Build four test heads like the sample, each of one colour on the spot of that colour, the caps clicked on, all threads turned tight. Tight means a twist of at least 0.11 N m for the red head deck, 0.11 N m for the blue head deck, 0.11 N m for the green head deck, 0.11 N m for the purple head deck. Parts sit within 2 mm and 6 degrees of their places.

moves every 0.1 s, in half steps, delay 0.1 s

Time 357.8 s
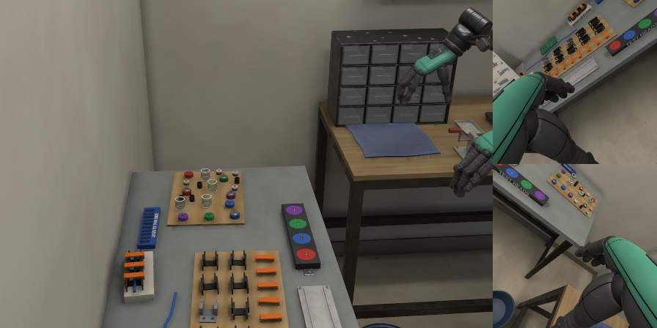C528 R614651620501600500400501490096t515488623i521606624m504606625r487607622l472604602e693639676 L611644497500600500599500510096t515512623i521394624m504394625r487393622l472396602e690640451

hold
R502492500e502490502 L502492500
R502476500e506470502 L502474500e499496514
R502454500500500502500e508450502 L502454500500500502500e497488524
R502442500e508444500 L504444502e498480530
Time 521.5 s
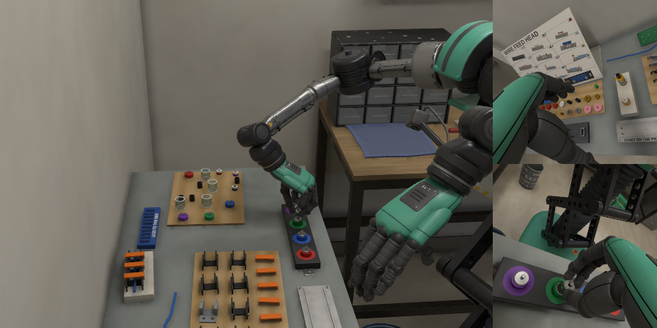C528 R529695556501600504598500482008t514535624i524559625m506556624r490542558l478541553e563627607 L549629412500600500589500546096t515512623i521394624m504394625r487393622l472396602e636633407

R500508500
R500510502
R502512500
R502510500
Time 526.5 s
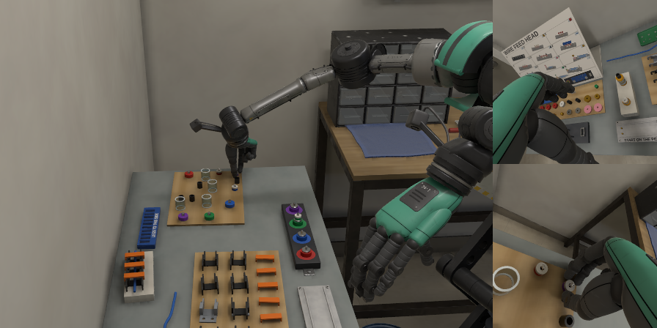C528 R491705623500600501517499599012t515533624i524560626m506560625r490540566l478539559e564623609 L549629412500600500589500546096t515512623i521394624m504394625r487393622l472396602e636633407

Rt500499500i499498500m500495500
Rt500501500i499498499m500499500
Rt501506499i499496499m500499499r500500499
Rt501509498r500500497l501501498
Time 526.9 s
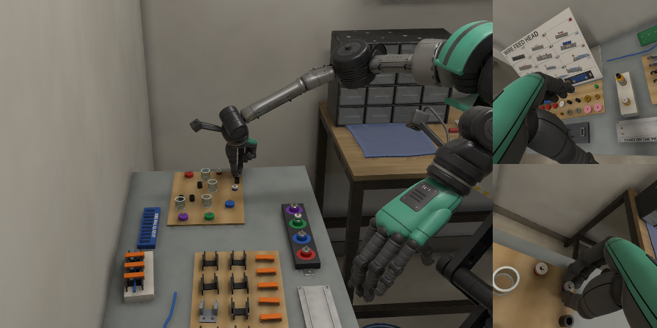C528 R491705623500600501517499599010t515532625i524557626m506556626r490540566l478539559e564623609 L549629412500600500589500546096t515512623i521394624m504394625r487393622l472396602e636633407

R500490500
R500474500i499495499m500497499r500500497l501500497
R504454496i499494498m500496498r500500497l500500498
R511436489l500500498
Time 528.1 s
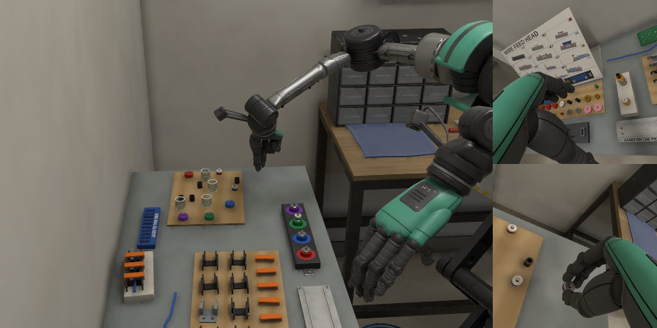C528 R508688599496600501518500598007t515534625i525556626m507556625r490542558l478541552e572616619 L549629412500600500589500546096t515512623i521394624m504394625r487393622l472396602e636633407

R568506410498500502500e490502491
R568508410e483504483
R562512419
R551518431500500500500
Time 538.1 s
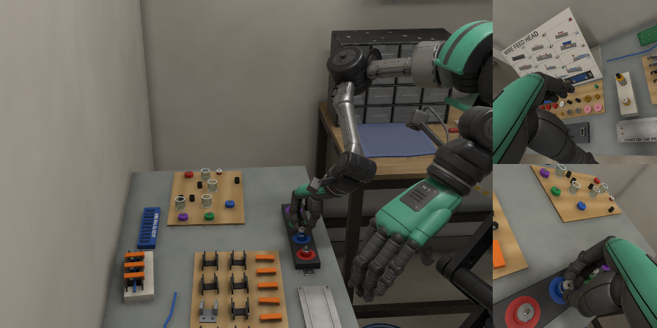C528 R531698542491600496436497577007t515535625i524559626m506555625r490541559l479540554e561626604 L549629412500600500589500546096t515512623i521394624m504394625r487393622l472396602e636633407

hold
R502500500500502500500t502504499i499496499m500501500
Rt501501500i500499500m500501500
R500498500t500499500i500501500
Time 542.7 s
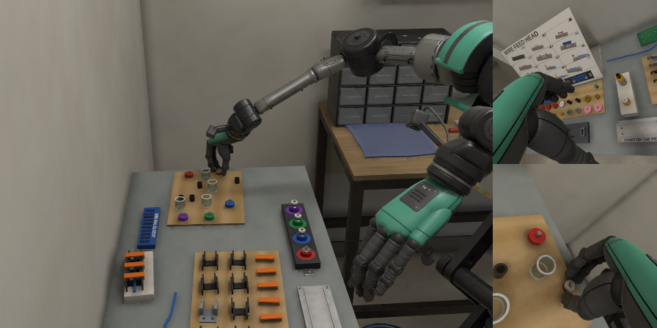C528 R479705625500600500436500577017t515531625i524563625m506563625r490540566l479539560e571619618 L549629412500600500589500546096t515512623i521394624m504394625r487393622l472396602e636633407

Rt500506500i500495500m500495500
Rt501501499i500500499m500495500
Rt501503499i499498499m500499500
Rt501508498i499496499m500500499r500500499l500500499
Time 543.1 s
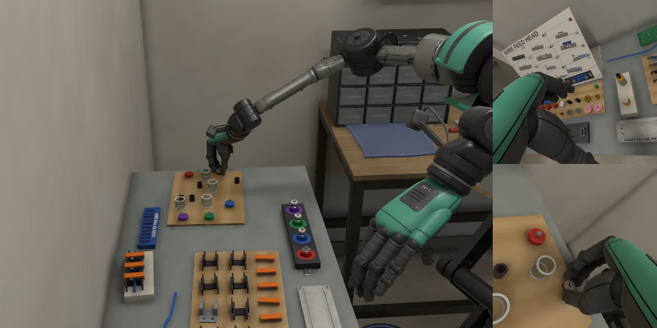C528 R479705625500600500436500577009t514534625i524559626m506558626r490540566l479539560e571618618 L549629412500600500589500546096t515512623i521394624m504394625r487393622l472396602e636633407

Rt500509498i499495499m500500499r500500497l500500498
R502496500m500499499l500500497
R502482500t501506498m500498499r500500497
R502462500r500500497l500501498
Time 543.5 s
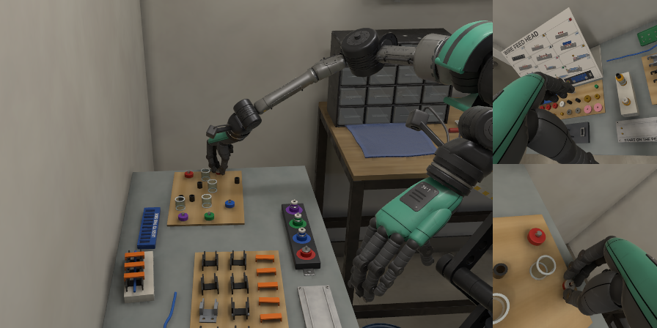C528 R479705625500600500436500577008t514536625i524560626m506559625r490540564l479539557e571618618 L549629412500600500589500546096t515512623i521394624m504394625r487393622l472396602e636633407

R505442490
R515432475
R529440446r499501499l500501498
R544458422500500502500t501507498i499494498m500497499r499501499
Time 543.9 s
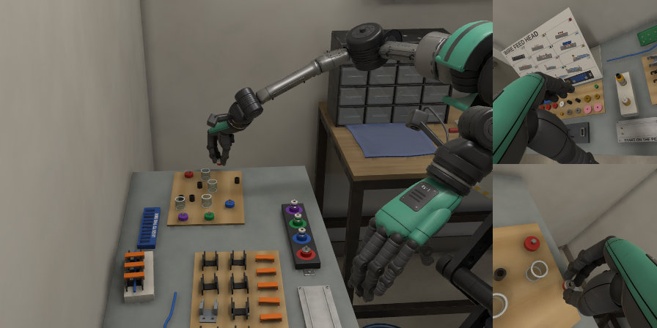C528 R480695623500600500436500577008t514536625i524560626m506559625r490540561l479540555e574615622 L549629413500600500589500546096t515512623i521394624m504394625r487393622l472396602e636633407

R551476403t502508498r500501498
R553488401498500500500r500501498l501500499
R555496399498500500500
R555498399r500501498l500500499
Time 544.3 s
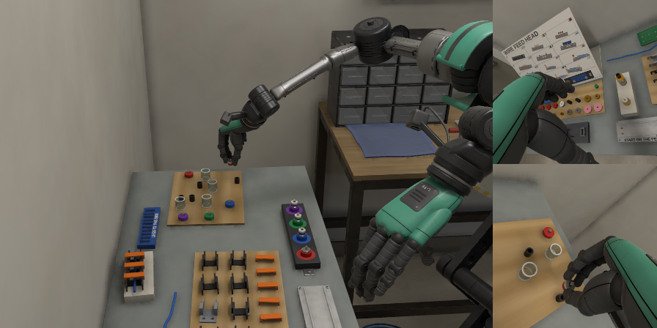C528 R489689606498600500436499577008t514536625i524559626m507558625r490541559l478541554e578613625 L550629412500600500589500546096t515512623i521394624m504394625r487393622l472396602e636633407

R555500397498500500500
R555500399
R555502399498500500500
R555500399
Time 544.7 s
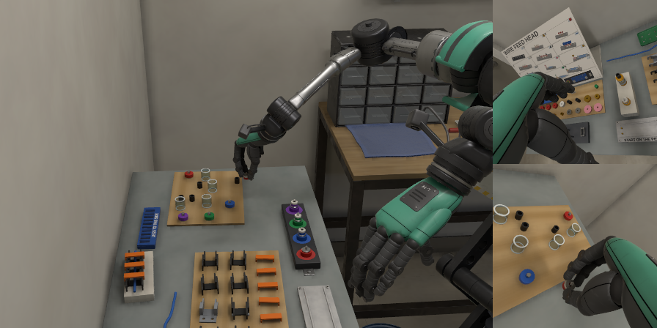C528 R500688585498600499436499577008t515536625i524559626m507558625r490542557l478541553e576614623 L549629412500600500589500546096t515512623i521394624m504394625r487393622l472396602e636633407

R553500399498500500500
R553500399e462512464
R555502399498500500500e458512456
R555500399
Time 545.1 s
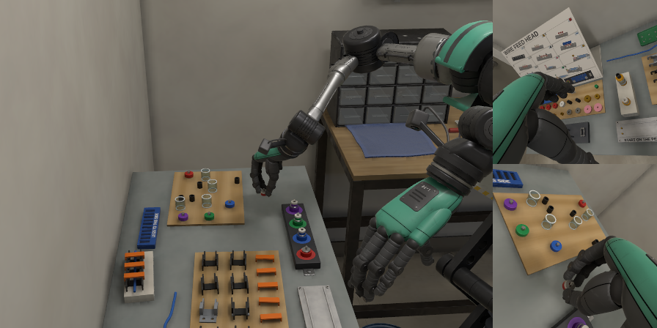C528 R511689565497600498436499577008t515536625i524559626m507558625r490542557l478541553e570617618 L549629412500600500589500546096t515512623i521394624m504394625r487393622l472396602e636633407

R555502401498500500500
R553502401
R555506401
R553510403498500502500
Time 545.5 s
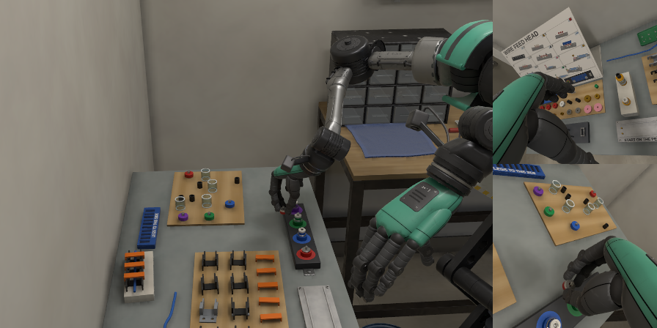C528 R522689545496600497436500577008t515536625i524559626m507558625r490542557l478541553e561621607 L549629412500600500589500546096t515512623i521394624m504394625r487393622l472396602e636633407

R546514416
R537520434e473514437
R522524461e482502457
R509524484e491498478
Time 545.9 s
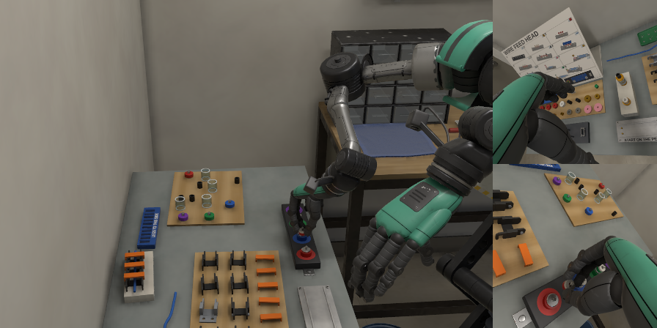C528 R531692528495600497436499577008t515536625i524559626m507558625r490542557l478541553e555626592 L549629412500600500589500546096t515512623i521394624m504394625r487393622l472396602e636633407

R502514498e498498494
R500506502
hold
hold
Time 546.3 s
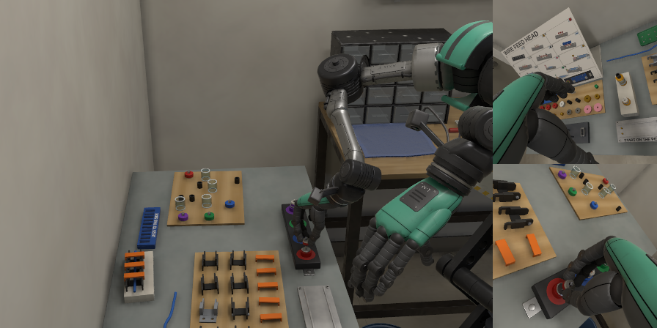C528 R532695526495600497436499577008t515536625i524559626m507558625r490542557l478541553e553626589 L549629413500600500589500546096t515512623i521394624m504394625r487393622l472396602e636634407

hold
R500502498502500496500
R500506498506500494500
R500506498
R500506500
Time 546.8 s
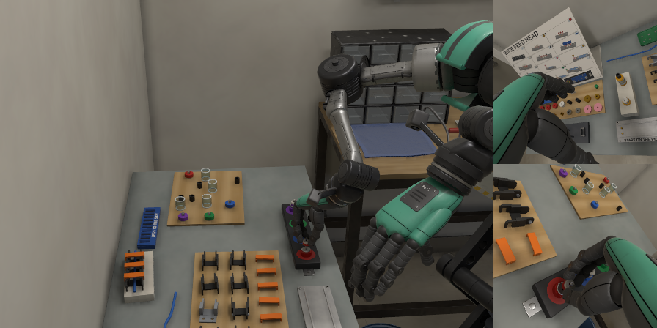C528 R532695526497600498436500577008t515536625i524559626m507558625r490542557l478541553e553626589 L549629412500600500589500546096t515512623i521394624m504394625r487393622l472396602e636633407

R500508500
R500510500
R500510500t500508497
R500510500
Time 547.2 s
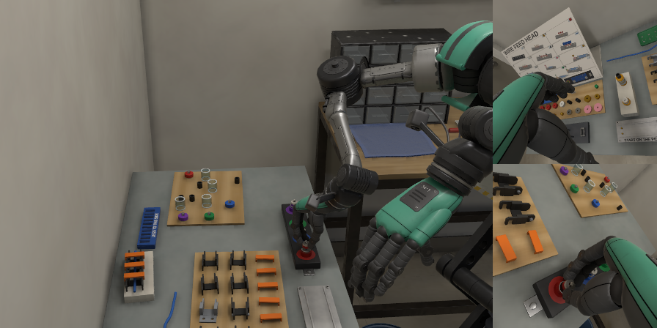C528 R532697526498600499436499577008t515536625i524559626m507558625r490542557l478541553e553627588 L549629412500600500589500546096t515512623i521394624m504394625r487393622l472396602e636633407

hold
hold
Rt502506499i499495499m500499500
Rr500500501l501500501
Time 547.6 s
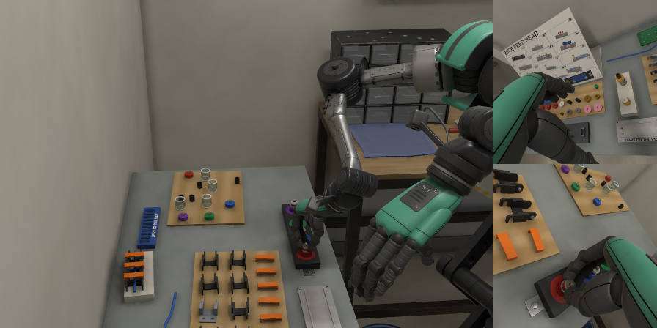C528 R532699526498600499436499577008t513536624i524559626m507558625r490542557l478541553e553627588 L549629412500600500589500546096t515512623i521394624m504394625r487393622l472396602e636633407

Rr500500502
R500496500m499498499
R500490500
R500484500
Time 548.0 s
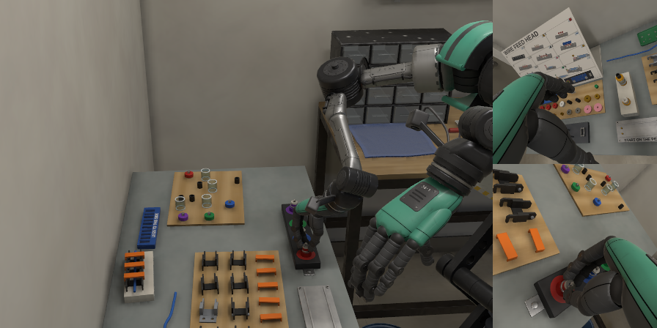C528 R532698526498600499436499577008t514535625i524559626m506559625r490542559l479541553e553627588 L549629412500600500589500546096t515512623i521394624m504394625r487393622l472396602e636633407

R502480502
R502482502
R500488500
hold
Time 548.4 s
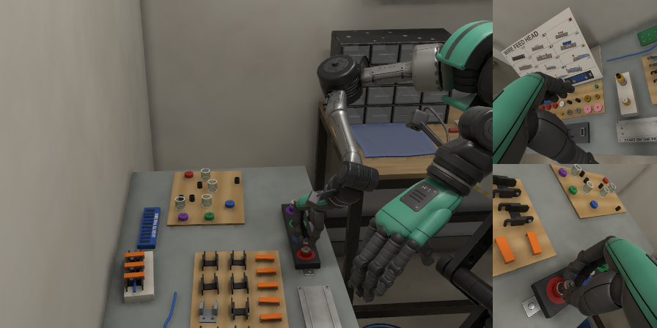C528 R532695526498600499436500577008t514536625i524559626m506558625r490542559l479541554e553626588 L549629412500600500589500546096t515512623i521394624m504394625r487393622l472396602e636633407

hold
Rt502507498
Rr500500499
R502504500500500504500
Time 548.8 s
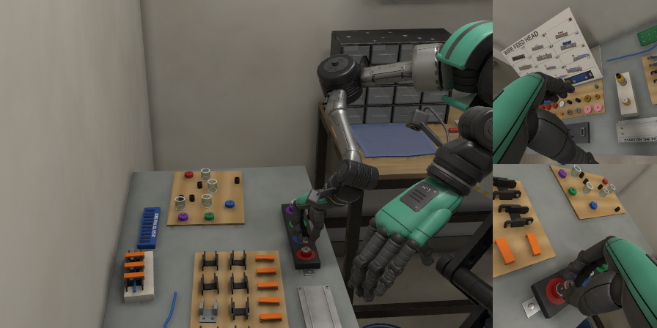C528 R532695526498600499436499577008t514536625i524559626m506558625r490542559l479541554e553626588 L549629412500600500589500546096t515512623i521394624m504394625r487393622l472396602e636633407

R504508500500500508500t501507498i498494498m500498499e496492494
R504510500l500500499e496490492
R500508500500500504500e496490494
R500508500
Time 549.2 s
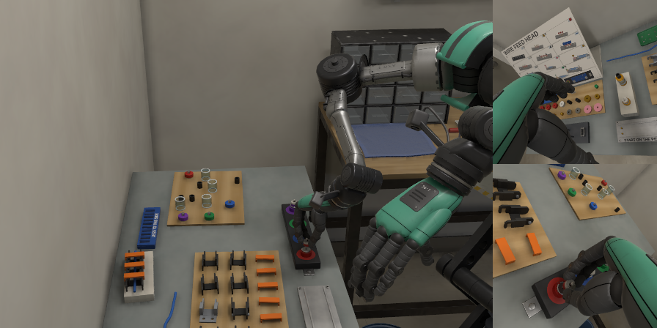C528 R533696526494600499436497577008t515536625i524559626m506558625r490542558l479541553e552625587 L549629412500600500589500546096t515512623i521394624m504394625r487393622l472396602e636633407

R500510500
R500510500
R500510500t500506498i499495498
R500506500r500500501l500500501
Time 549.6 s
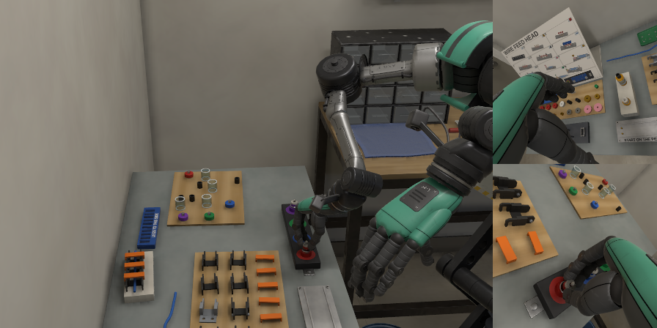C528 R532698526494600499436497577008t515536625i524559626m506558625r490542558l478541553e552625587 L549629412500600500589500546096t515512623i521394624m504394625r487393622l472396602e636633407

Rm501499500
hold
hold
Rt500503499i500498499
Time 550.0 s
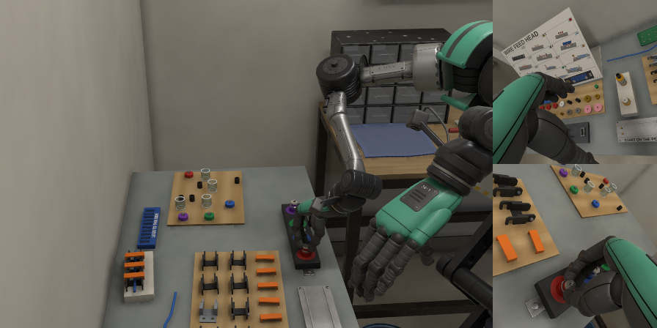C528 R532699526494600499436497577008t514535624i524559626m506558625r490542559l478541554e552625586 L549629412500600500589500546096t515512623i521394624m504394625r487393622l472396602e636633407

R500498500500502500500t501500500i500499500m499500500
Rt500499500i500501500m499501500
Rt500499500i500502500m500502500
R502496500t500498500i500502500m500503500
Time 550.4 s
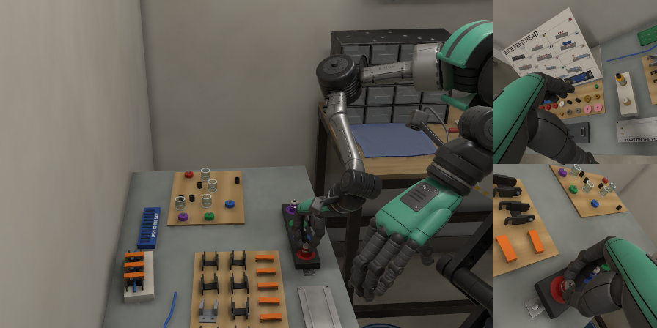C528 R532699526494600499437497577010t514534625i524560626m506559625r490542559l478541554e552625586 L549629412500600500589500546096t515512623i521394624m504394625r487393622l472396602e636633407

R502490500t500497500i500503500m500503500
R500476500500498500500t500492500i500507500m500508500r500500502l500500502
R496464504t501492500i500507500r500498503
R479462521r500498504
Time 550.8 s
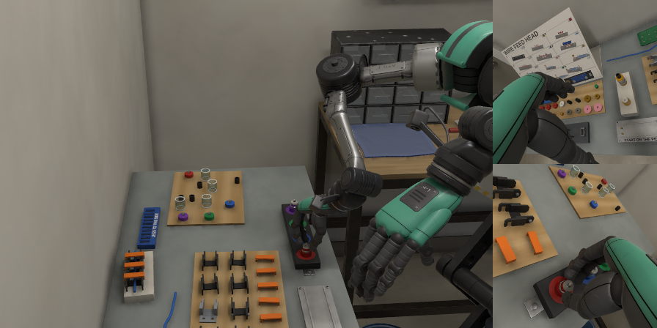C528 R532697526494600499437497577019t514530625i524564626m506564625r490542560l478541554e552625587 L549629412500600500589500546096t515512623i521394624m504394625r487393622l472396602e636633407

R456466542500500498500r500498503l500500502
R435476561r500500502
R424484572500500498500r500500503l501499503
R420492578500500498500l501498503
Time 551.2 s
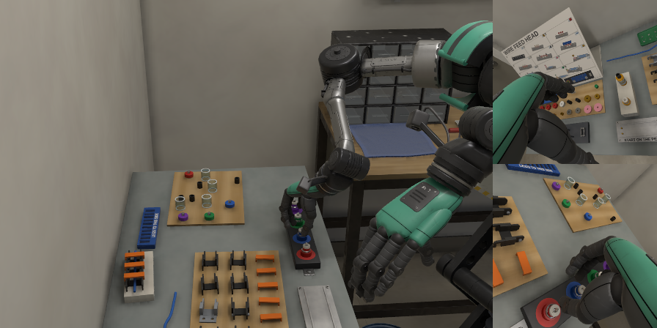C528 R525690533495600499436497577029t515525625i524569626m506568625r490540564l478541557e554620594 L549629412500600500589500546096t515512623i521394624m504394625r487393622l472396602e636633407

R420496576l500499501
R420496576502500498500l500499501
R420498576
R418498576
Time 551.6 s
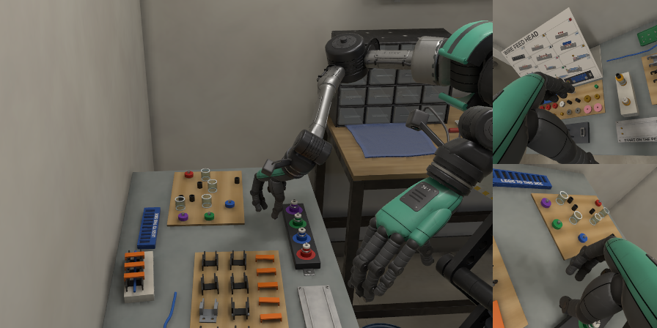C528 R509689548497600499436498577029t515524625i524569626m506568625r490540566l478539559e559617604 L549629412500600500589500546096t515512623i521394624m504394625r487393622l472396602e636633407

R418500576500500500500
R420500576500500498500
R422504576
R422510576
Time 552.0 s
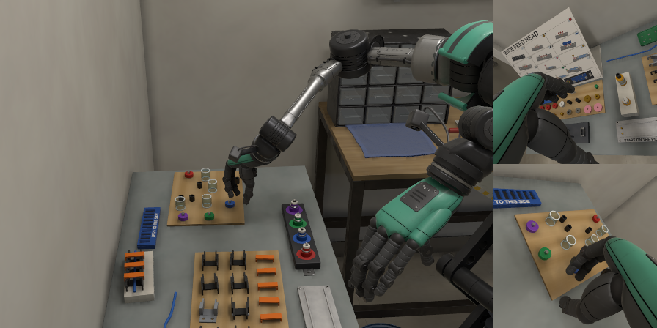C528 R493689563498600500436499577029t515524625i524569626m506568625r490540566l479539560e561616608 L549629412500600500589500546096t515512623i521394624m504394625r487393622l472396602e636633407

R424516574500500500500e491500488
R433522561500500498500
R446526547
R469530528
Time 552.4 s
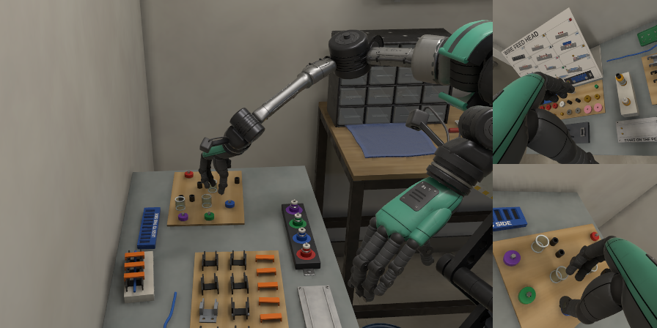C528 R477692578500600499436500577029t515524625i524569626m506568625r490540566l479539560e560616606 L549629412500600500589500546096t515512623i521394624m504394625r487393622l472396602e636633407

R485524515
R496516502
R500506500
hold
